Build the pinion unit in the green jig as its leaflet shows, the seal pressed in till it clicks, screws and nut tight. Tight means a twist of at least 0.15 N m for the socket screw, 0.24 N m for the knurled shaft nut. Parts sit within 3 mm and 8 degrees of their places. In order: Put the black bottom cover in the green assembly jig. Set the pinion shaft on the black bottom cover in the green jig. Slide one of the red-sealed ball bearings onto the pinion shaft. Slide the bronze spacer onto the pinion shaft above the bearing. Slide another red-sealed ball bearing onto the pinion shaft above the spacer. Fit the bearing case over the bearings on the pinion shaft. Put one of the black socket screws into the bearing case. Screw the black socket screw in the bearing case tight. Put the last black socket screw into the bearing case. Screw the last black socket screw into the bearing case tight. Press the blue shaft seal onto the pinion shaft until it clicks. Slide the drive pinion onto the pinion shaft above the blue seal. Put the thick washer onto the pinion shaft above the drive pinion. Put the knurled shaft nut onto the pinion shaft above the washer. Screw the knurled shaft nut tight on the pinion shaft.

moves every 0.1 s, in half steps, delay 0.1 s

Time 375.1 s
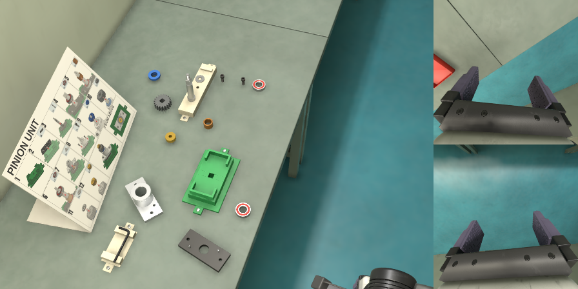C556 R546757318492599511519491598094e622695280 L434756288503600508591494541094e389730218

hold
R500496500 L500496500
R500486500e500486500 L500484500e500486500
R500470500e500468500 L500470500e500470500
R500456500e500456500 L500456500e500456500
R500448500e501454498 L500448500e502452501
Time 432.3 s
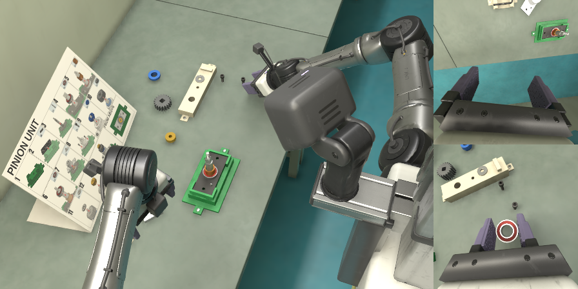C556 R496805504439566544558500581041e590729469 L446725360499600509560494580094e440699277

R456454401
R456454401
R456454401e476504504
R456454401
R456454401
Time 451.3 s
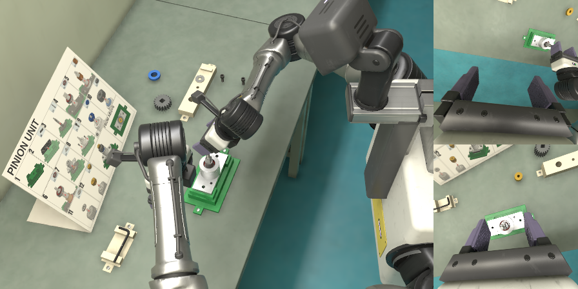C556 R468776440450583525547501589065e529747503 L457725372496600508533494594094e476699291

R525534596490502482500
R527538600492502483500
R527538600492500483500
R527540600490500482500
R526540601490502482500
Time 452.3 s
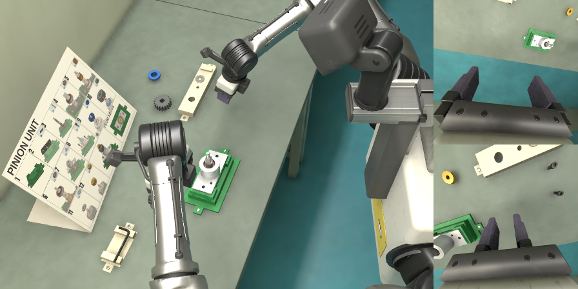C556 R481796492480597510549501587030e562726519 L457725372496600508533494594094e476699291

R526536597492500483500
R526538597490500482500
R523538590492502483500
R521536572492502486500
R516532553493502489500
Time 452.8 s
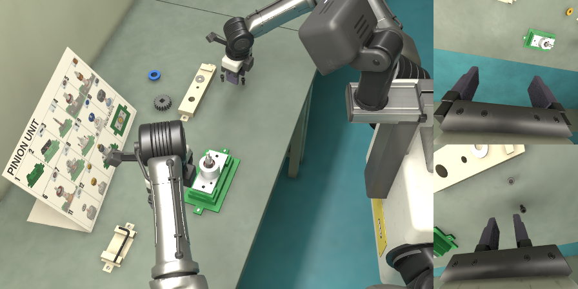C556 R487805516495600502550500587030e564726519 L457725372496600508533494594094e476699291

R509524531495500492500
R503516514
R501508503501500498500
hold
hold
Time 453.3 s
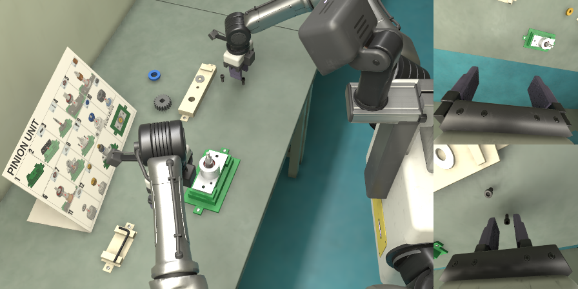C556 R489810522500600500550500586030e563728519 L457725372496600508533494594094e476699291

hold
hold
R499506502
R499514502
R499524502
R500528500
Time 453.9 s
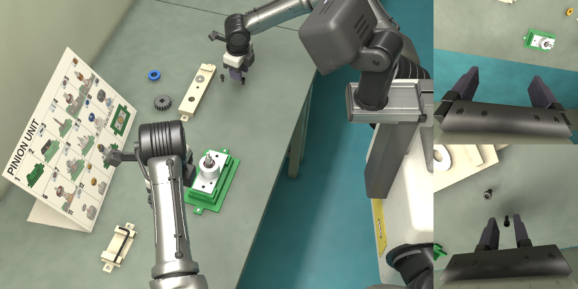C556 R489813522500600500550500586030e562729519 L457725372496600508533494594094e476699291

R500524500
R500516500
hold
hold
R500500500500500500470
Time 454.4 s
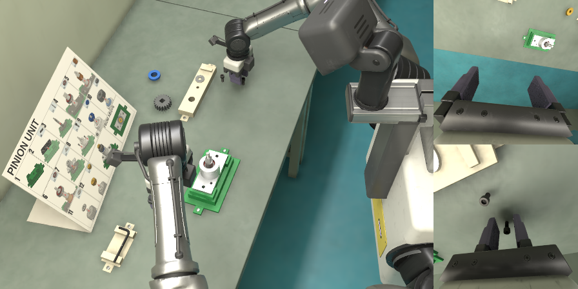C556 R489816522500600500550500586030e561731518 L457725372496600508533494594094e476699291

hold
hold
hold
hold
hold
hold
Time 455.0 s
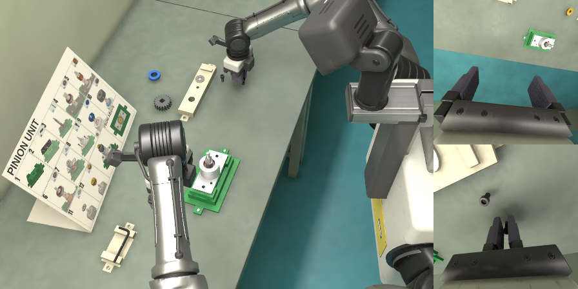C556 R489816522500600500550500586012e561731518 L457725372496600508533494594094e476699291

hold
R499490497
R499480494500502500500
R494470480500506500500
R490468460500508500500
R482470434500508500500
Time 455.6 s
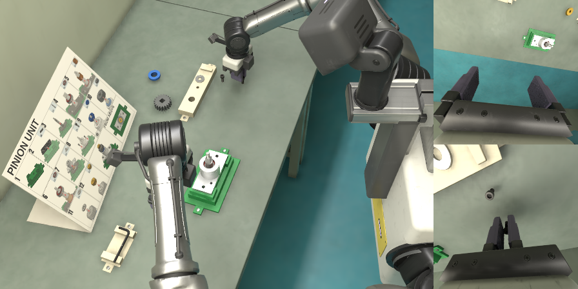C556 R488811518500600500553500585012e562729519 L457725372496600508533494594094e476699291

R478474415500508500500
R473478400498510499500
R474482396498512499500e469516492
R472482395500512500500
R472482395500510500500
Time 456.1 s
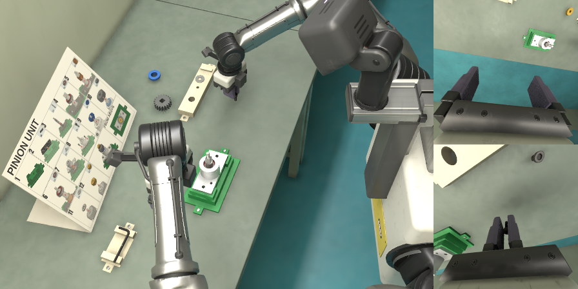C556 R482805493500600500561500579012e555733517 L457725372496600508533494594094e476699291

R473484393500510500500
R475484394500512500500
R472484395500512500500
R472484395498510499500
R473486397498510499500
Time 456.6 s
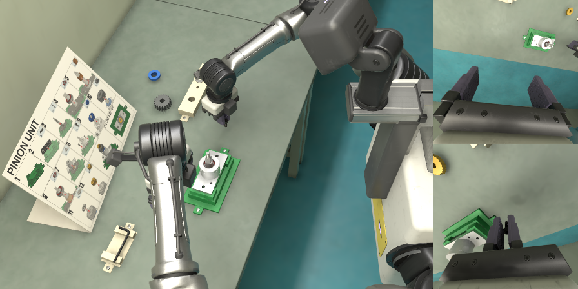C556 R475801466500600500569500573012e542743511 L457725372496600508533494594094e476699291

R475488404500510500500
R481496422500508500500
R485502441500506500500
R491506466500506500500
R495508485
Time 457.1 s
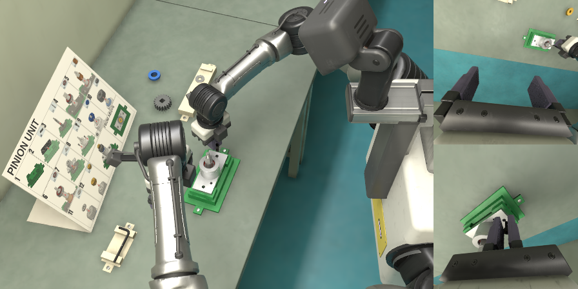C556 R470800447500600500574500568012e530750502 L457725372496600508533494594094e476699291

R499506497
hold
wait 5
R500502500
R501506498
R501510498
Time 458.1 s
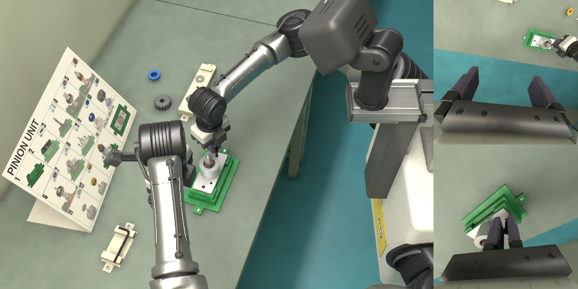C556 R470801447500600500574500567012e530751502 L457725372496600508533494594094e476699291

R501512498
R500512500
R500510500
R500510500
R498510499
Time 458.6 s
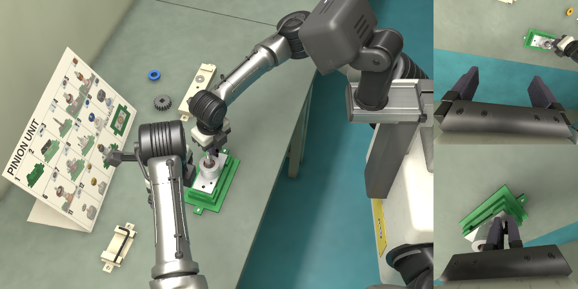C556 R470804447500600500574500567012e530752502 L457725372496600508533494594094e476699291

R500512500
R500512500
R500512500
R500510500
R500508500
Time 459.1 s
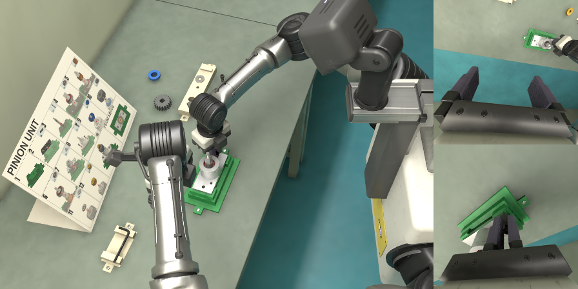C556 R470807447500600500574500567012e531753501 L457725372496600508533494594094e476699291

hold
hold
R505504503499548502500
R511504505500594500500
R514504504500616500500e515510502
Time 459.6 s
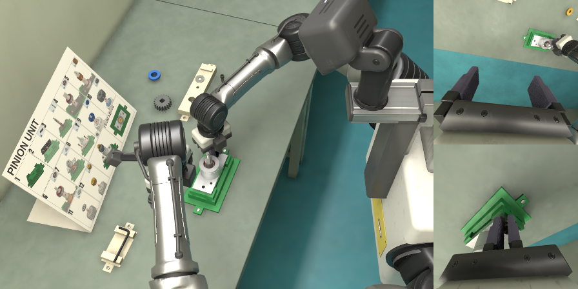C556 R471807447500600500591500541012e532754501 L457725372496600508533494594094e476699291

R515504502500618500500
R515504498500620500500
R515504495501620498500
R513504491501620498500
R511504490500618500500
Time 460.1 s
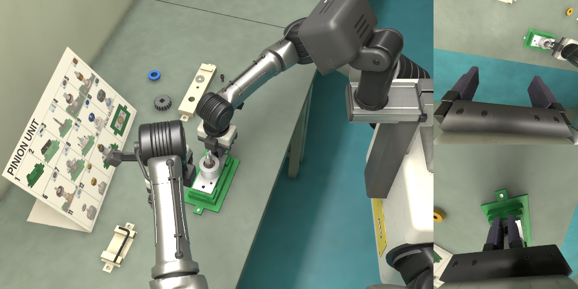C556 R475807447500600500581500441012e536758501 L457725372496600508533494594094e476699291

R507504488500620500500
R506504487500612500510
R504504490500580500506
hold
R498502503498470499500
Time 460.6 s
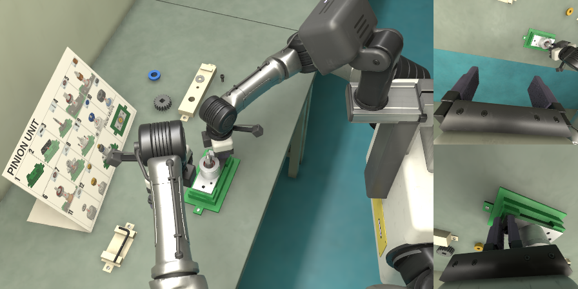C556 R476807445500600500517500401012e538763499 L457725372496600508533494594094e476699291

R496500510498416499500
R493496512500388500500
R491498511500382500500
R487500509500382500500
R487500506500382500500
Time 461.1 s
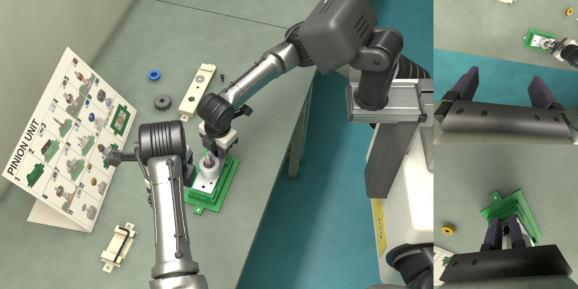C556 R474807447500600500588500453018e536758501 L457725372496600508533494594094e476699291

R486498503500382500500
R486500500500382500500
R487500499499382502500
R487500494499388502483
R490498496500422500500
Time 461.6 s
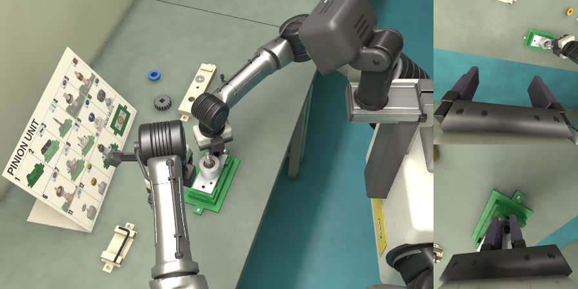C556 R471807447500600500585500552018e532753501 L457725372496600508533494594094e476699291

R497500498
R503500502500532500500
R511502505500584500500
R514500504500612500500e514508504
R515500502500618500500
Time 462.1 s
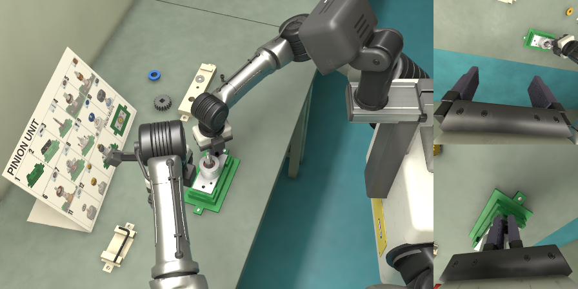C556 R472807448500600500598500521012e533754502 L457725372496600508533494594094e476699291

R515500498500618500500
R515500495500618500500
R511500493500616500500
R511500490500618500500
R509500489500618500500
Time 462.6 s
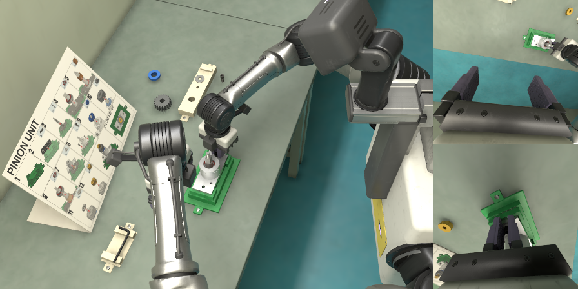C556 R475807446499600500566500425012e536759501 L457725372496600508533494594094e476699291

R506500487498612499510
R504500490498578499506
hold
R498500503500468500500
R496500510500414500500
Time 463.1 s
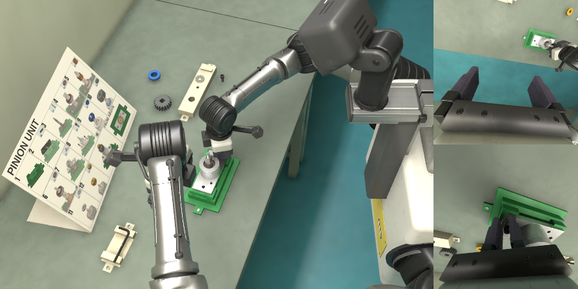C556 R476807445500600500525500403018e537763499 L457725372496600508533494594094e476699291

R494500513500388500500
R490500512500382500500
R487500509500382500500
R487500506500382500500
R486500503500382500500
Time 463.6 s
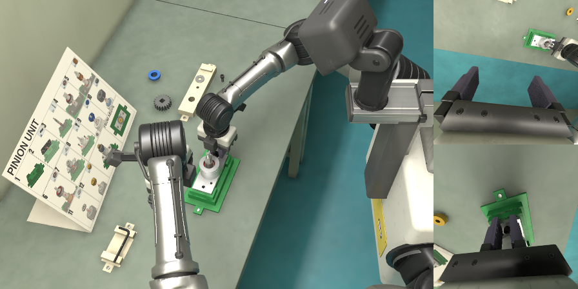C556 R473807447500600500596500472018e535756501 L457725372496600508533494594094e476699291

R487500501500382500500
R487500499500382500500
R487500494500390500482
R492498495500422500500
R497500498
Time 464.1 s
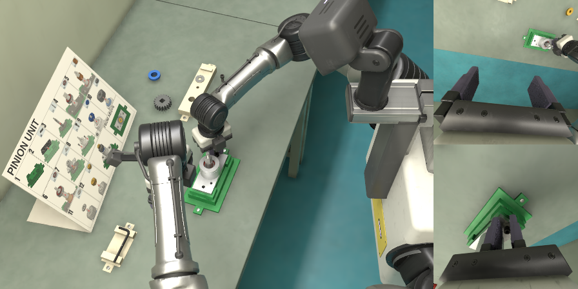C556 R470807447500600500579500562016e531753501 L457725372496600508533494594094e476699291

R503500502500530500500
R508500505500584500500
R513500506500612500500
R515500502500620500500e517510503
R514500500500620500500
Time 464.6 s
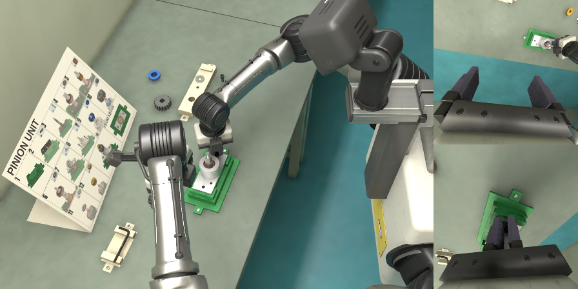C556 R472807448500600500600500500012e534755502 L457725372496600508533494594094e476699291

R514500497500618500500
R513500494500618500500
R513500491500616500500
R509500489500616500500
R507500488500610500510
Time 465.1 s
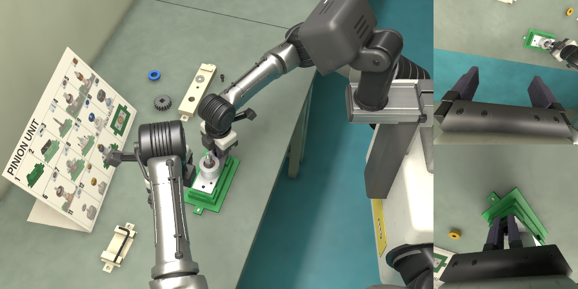C556 R476807446499600500550500413012e537760500 L457725372496600508533494594094e476699291

R504500490498580499506
hold
R498500503500468500500
R496500510500414500500
R494500513500388500500
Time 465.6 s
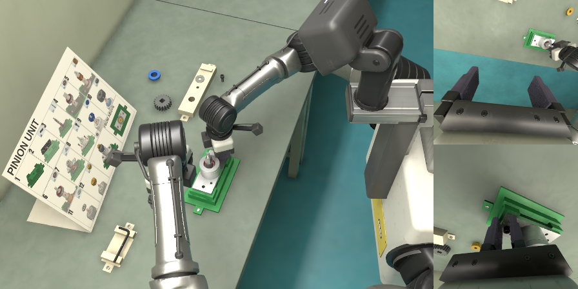C556 R476807445500600500543500410018e537761500 L457725372496600508533494594094e476699291

R490500512500382500500
R487500509500382500500
R487500506500382500500
R486500503500382500500
R487500501500382500500
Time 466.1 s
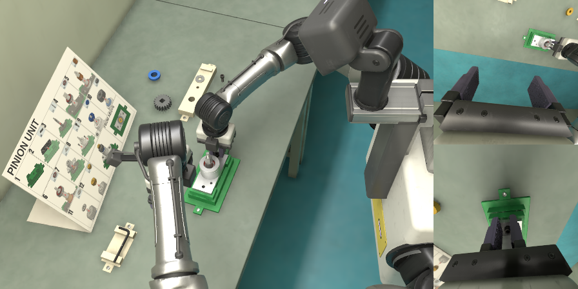C556 R473807448500600500600500493018e534755502 L457725372496600508533494594094e476699291

R487500499500382500500
R487500494500388500482
R492500495500422500500
R495500497500458500500
R498500499499484502500
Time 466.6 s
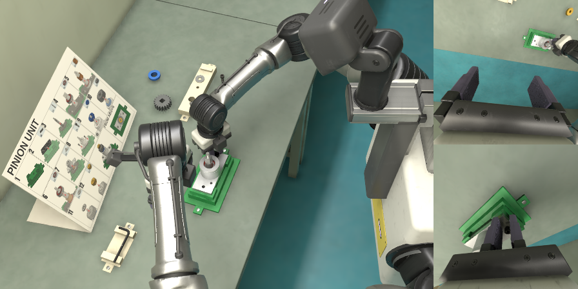C556 R470807447500600500575500566018e531753501 L457725372496600508533494594094e476699291

R500500500
hold
hold
hold
hold
R505500503500546500500
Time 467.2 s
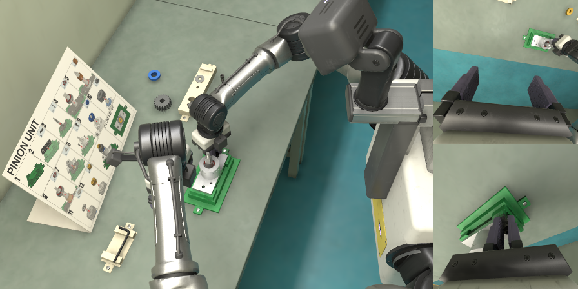C556 R470807447500600500574500567012e531753501 L457725372496600508533494594094e476699291

R511500505500594500500e512504503
R514500504500616500500
R513500501500618500500
R515500498500618500500
R513500494500618500500
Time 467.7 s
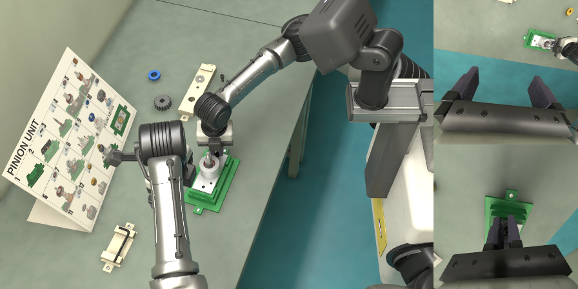C556 R473807448500600500598500479012e535755502 L457725372496600508533494594094e476699291

R513500491498618499500
R511500490498618499500
R507500488500618500500
R506500487500612500510
R502500489498578499506
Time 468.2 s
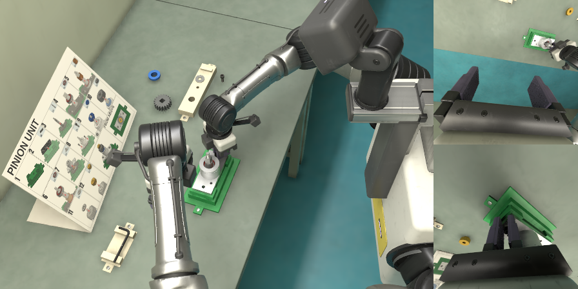C556 R476807445500600500531500405012e537762499 L457725372496600508533494594094e476699291

hold
R498500503500468500500
R496500510500416500500
R494500513500388500500
R490500512500382500500
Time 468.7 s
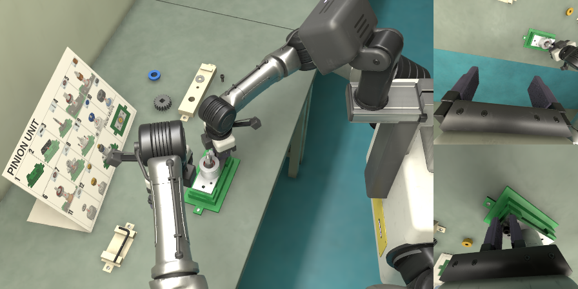C556 R475807446500600500561500421018e537760500 L457725372496600508533494594094e476699291

R489500510500382500500
R487498506500382500500
R486498503500382500500
R486500500500382500500
R487500499500382500500
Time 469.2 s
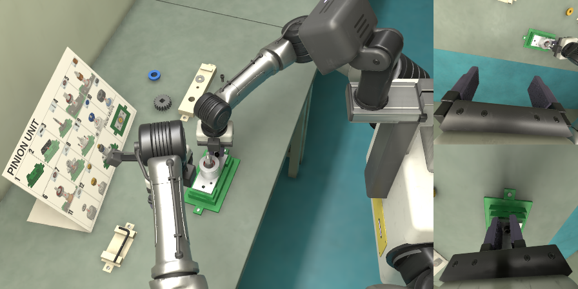C556 R472807448500600500599500514018e533754501 L457725372496600508533494594094e476699291

R487500494500388500482
R492500495500422500500
R497500498
R503500502500532500500
R510500506500584500500
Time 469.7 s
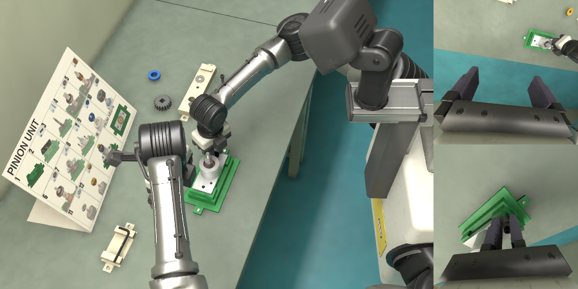C556 R470807447500600500582500557013e531753501 L457725372496600508533494594094e476699291

R514502504500612500500e516508505
R515502502500618500500
R514500500500618500500
R514500497500618500500
R513500494500618500500
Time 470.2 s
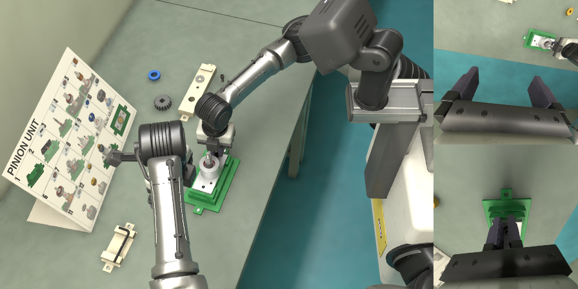C556 R474807447500600500591500459012e535756502 L457725372496600508533494594094e476699291

R513500491500618500500
R509500489500618500500
R507500488498612499510
R504500490498580499506
hold
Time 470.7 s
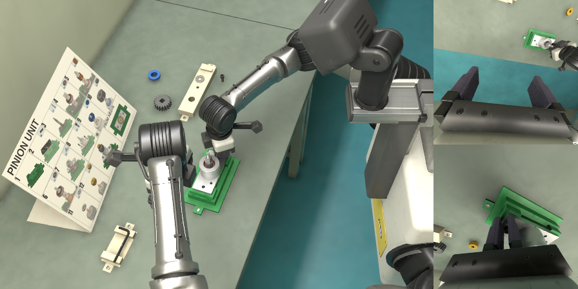C556 R476807445500600500519500402012e537763499 L457725372496600508533494594094e476699291

R498500503500468500500
R496500510500414500500
R494500513500388500500
R491500514500382500500
R487500509500382500500
